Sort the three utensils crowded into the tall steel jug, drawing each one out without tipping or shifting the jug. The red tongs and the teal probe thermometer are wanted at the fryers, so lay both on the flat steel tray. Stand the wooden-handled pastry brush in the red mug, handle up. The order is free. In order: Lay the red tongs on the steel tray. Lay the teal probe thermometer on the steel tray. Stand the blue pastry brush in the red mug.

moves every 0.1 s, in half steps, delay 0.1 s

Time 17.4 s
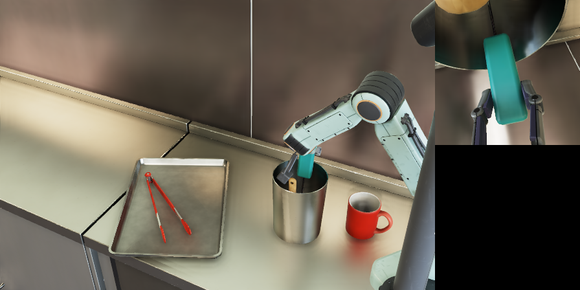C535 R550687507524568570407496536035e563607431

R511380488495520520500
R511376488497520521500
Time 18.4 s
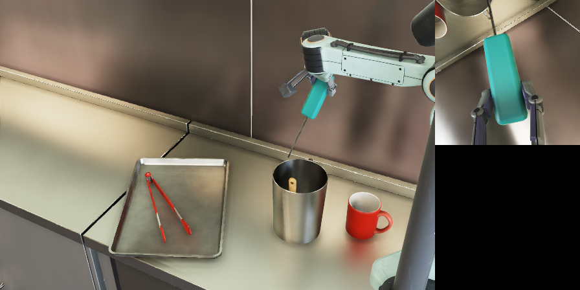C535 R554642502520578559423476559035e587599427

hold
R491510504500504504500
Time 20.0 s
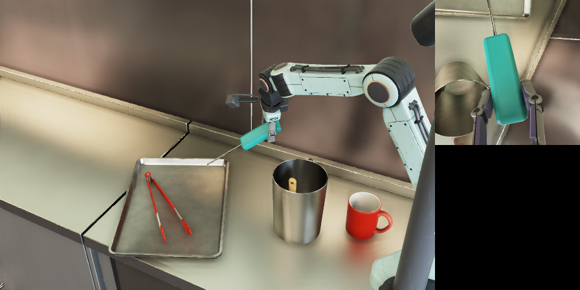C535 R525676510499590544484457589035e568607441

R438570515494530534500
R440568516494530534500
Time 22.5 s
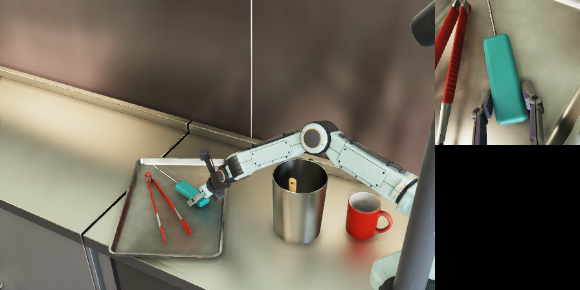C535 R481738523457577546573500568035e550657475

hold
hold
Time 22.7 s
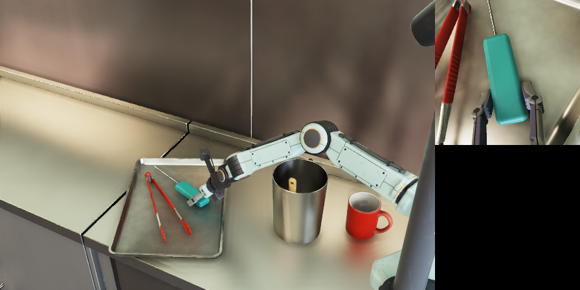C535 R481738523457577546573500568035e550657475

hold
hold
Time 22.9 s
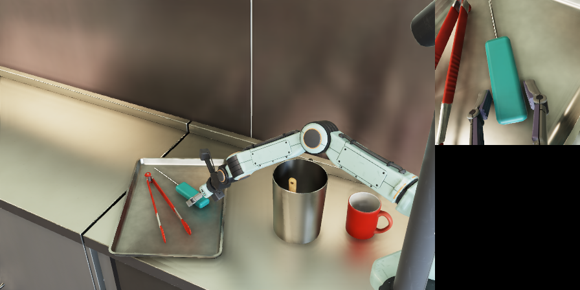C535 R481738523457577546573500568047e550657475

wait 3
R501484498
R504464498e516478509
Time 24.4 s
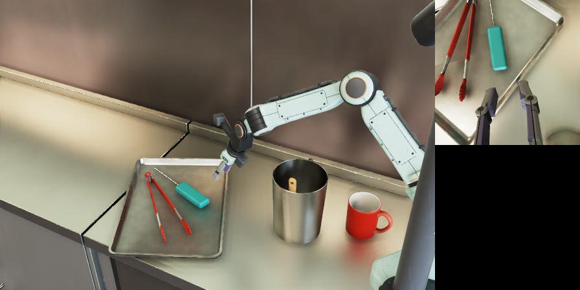C535 R498706511469588536568494573028e567626471

R587432441484492472500
R591440437485492470500
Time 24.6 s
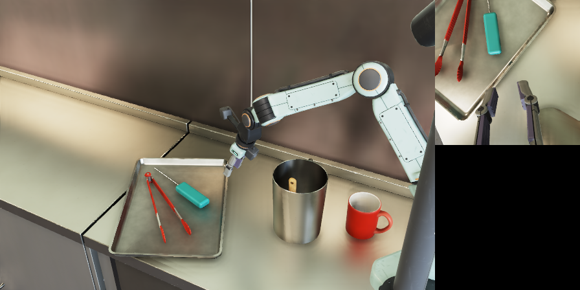C535 R505699506475591532566492575028e572619467

R592448436485490470500
R595456435483490469500
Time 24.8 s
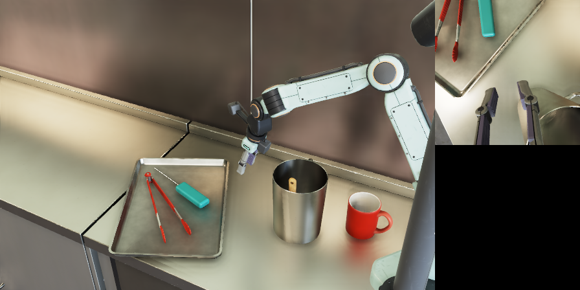C535 R515692499484595526562489577028e576613462

R592462436483490469500
R588468440485492470500
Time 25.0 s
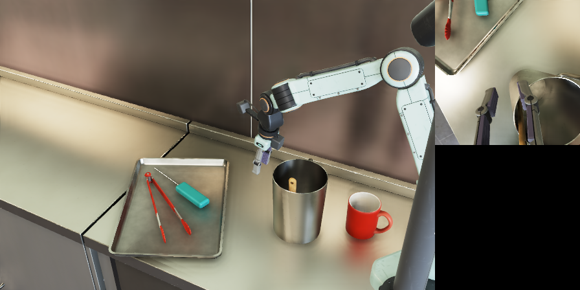C535 R524687493492597522559487580028e580609457

R572476451488492477500
R551484463489494482500
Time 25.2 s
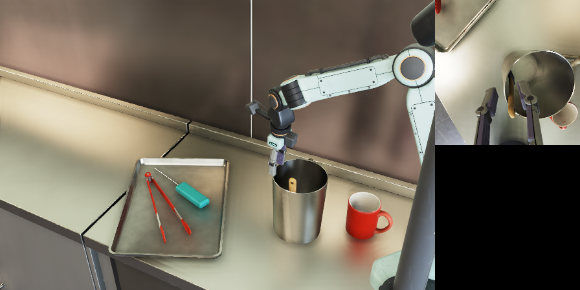C535 R530685489498598518556486582028e584605452

R528492479
R512496491
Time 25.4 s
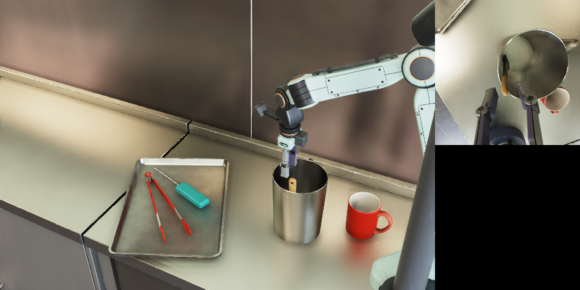C535 R536683485505599515553485584028e586603448

hold
hold
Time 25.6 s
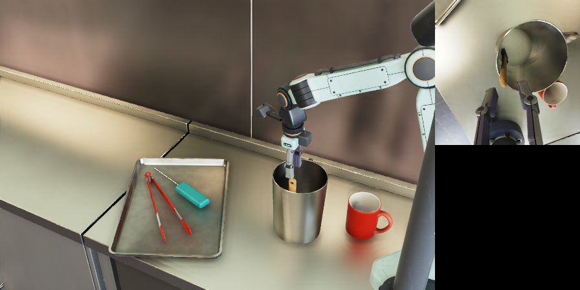C535 R539682483507599513552485584028e586603447

hold
R498510499500496500500
R498522499498490499500
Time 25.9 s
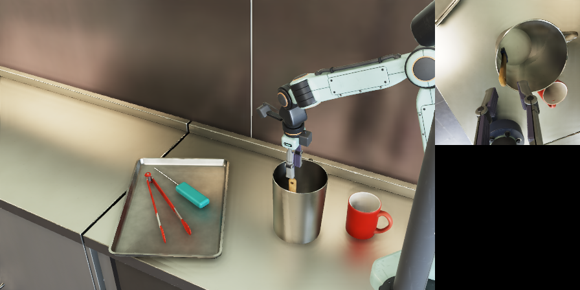C535 R539682483507599513552485584028e586603447

R498538499498486499500
R501546503498486499500
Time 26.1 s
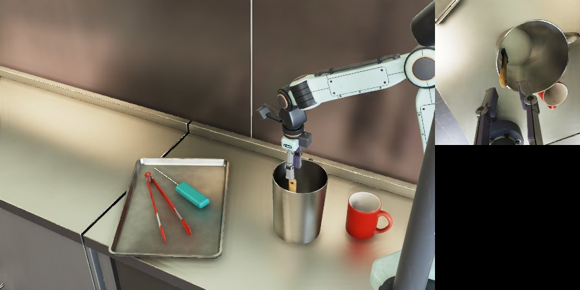C535 R539683483507599513551485585028e586603448

R500548504
R501540505
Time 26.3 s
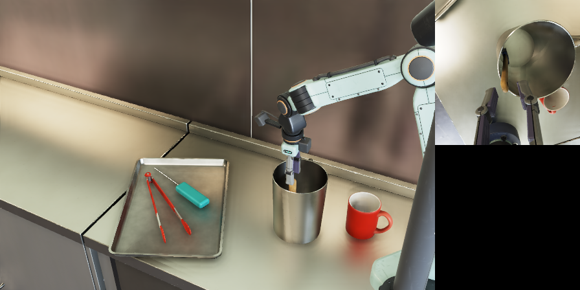C535 R538688483507599512546486588028e585604450

R501526503
hold
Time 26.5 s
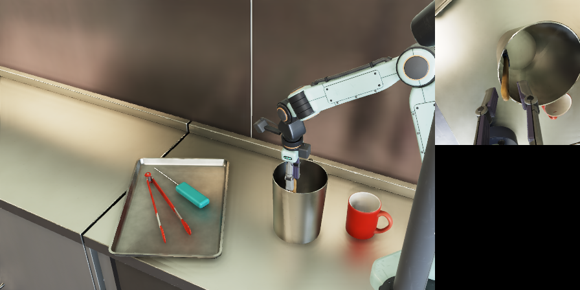C535 R538691483507599512544486589028e584605452

hold
R500500500500500500472
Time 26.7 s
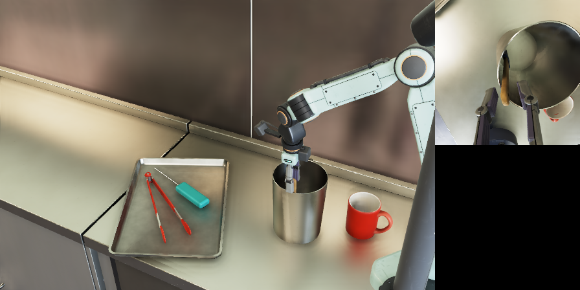C535 R539693484507599512544486589028e584606453

hold
hold
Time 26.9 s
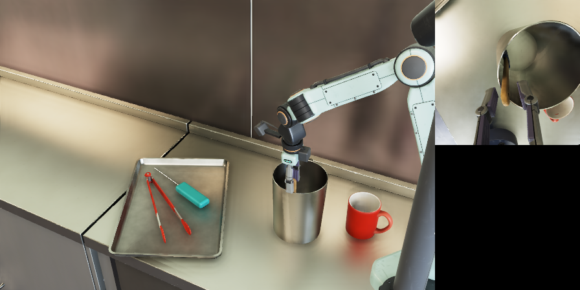C535 R539693484507599512544486589028e584606453

hold
hold
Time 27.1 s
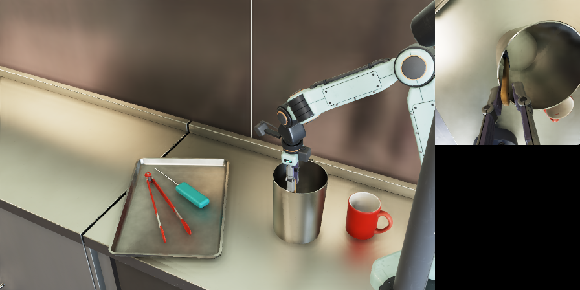C535 R539693484507599512544486589009e584606453

hold
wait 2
R505484503499502502500
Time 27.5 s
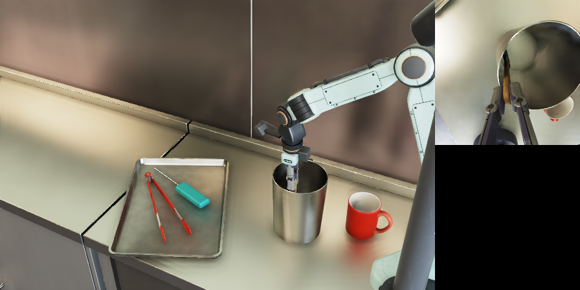C535 R539693484507599512544486589008e584606453

R509466505499504502500
R515438511499506502500
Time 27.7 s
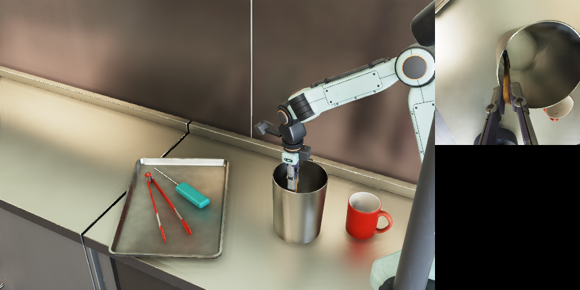C535 R539692484507599512545486588008e584606453

R518418513499508502500
R523400516499510502500
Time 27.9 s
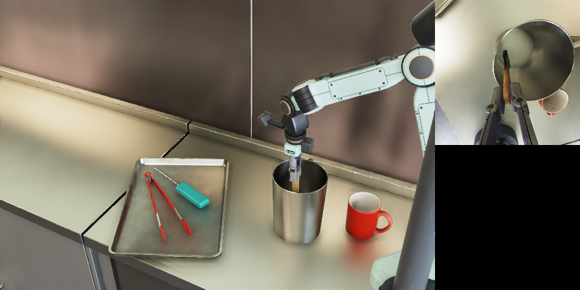C535 R540688484506599512546487588008e586604450

R526390515496512502500
R528384516496514502500
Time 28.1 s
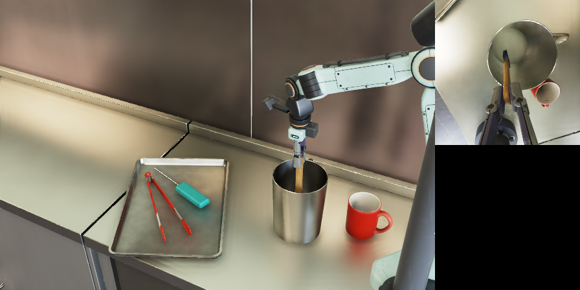C535 R542679486506599511549487586008e588602446

R527384518496514502500
R527390518497512501500
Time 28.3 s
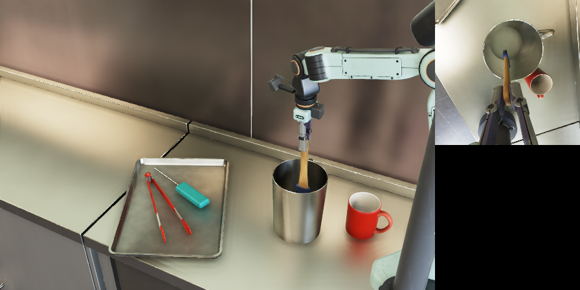C535 R544669487506599510553489584008e590600441

R523398516497510501500
R519420511497508501500
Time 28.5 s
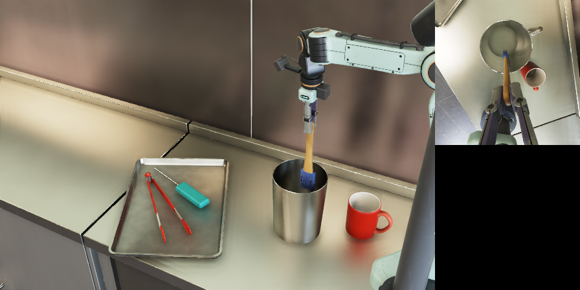C535 R547658489505599508556490582008e590600439

R512444507499506502500
R507470504500504500500
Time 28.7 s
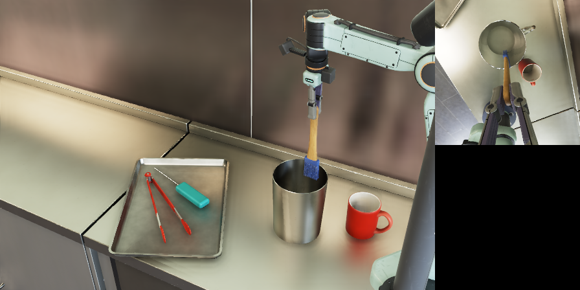C535 R549649490505600507559491580008e588600439

hold
R500498500
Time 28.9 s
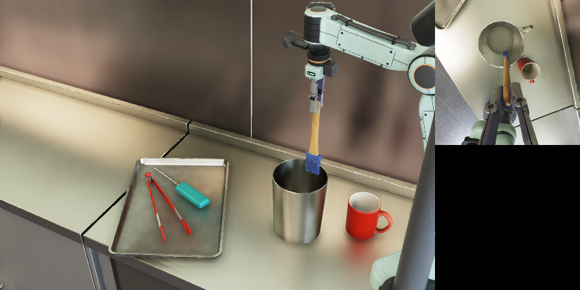C535 R550646491505600507560491580008e585601438

hold
hold
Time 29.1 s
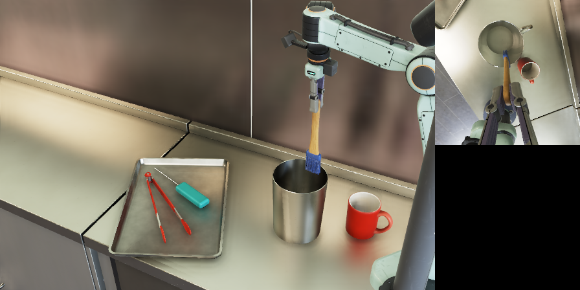C535 R550646491505600507560491580008e584601438

R517498498
R538496499
R565498498
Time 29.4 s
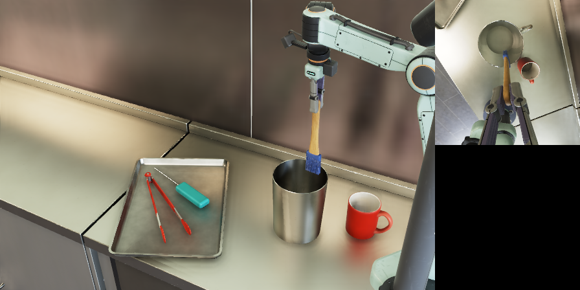C535 R550646491505600507560491580008e585601438

R582506499
R587522497499500497500
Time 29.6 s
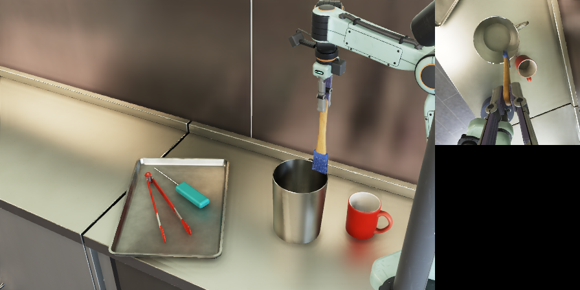C535 R554646490505600507560491580008e589599436

R582538494
R576552496
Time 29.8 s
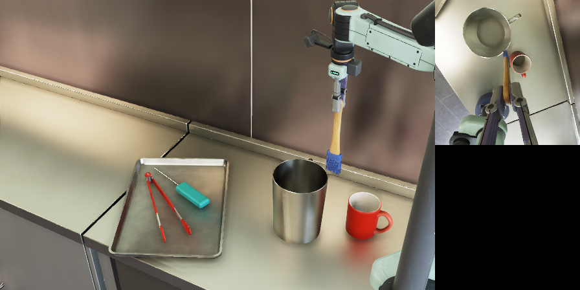C535 R563647490506600507560491580008e594598431

R574566496499500502500
R569578496
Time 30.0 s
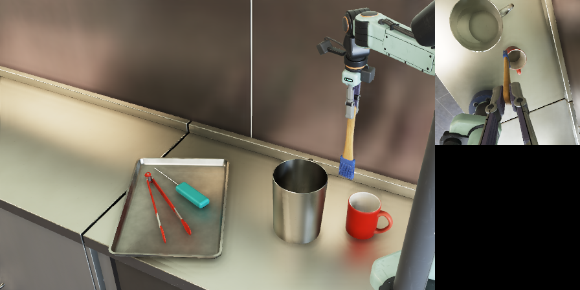C535 R569650490506600507560491580008e596598426

R558572496
R541554496
